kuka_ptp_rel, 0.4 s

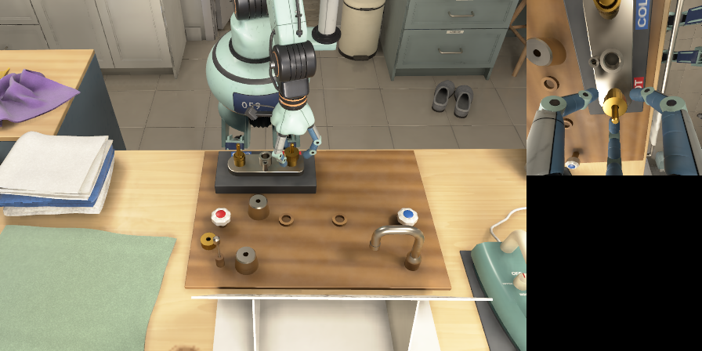R joints -13 18 115 -3 40 -132, 408 96 950, -1 0 -100, -83 55 1, 52, tips 0 -34 146, 29 17 146, -29 17 147. Torso joints 276. Base. Camera 1221 68 1738, -68 -3 -73, -2 100 -3

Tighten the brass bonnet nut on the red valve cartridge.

PTP_REL {A1 -0.05, A2 0.25, A3 -0.43, A4 0.03, A5 0.70, A6 -34.03}
GRIP(52.2)
